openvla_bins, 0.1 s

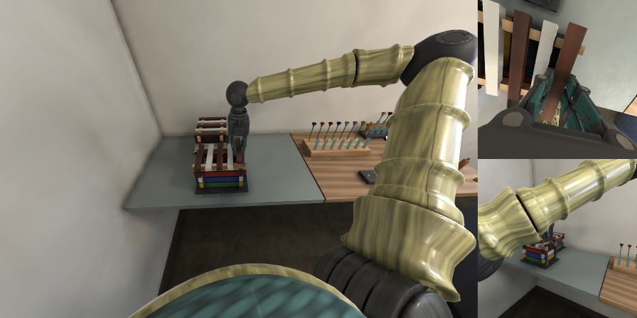R -2 -46 694, 0 75 66, 100 -3 4, 24. Base. Head -26 41. Camera 623, 0 -75 -66

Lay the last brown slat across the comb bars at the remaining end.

129 130 130 128 128 128 36 128 128 128 128 128
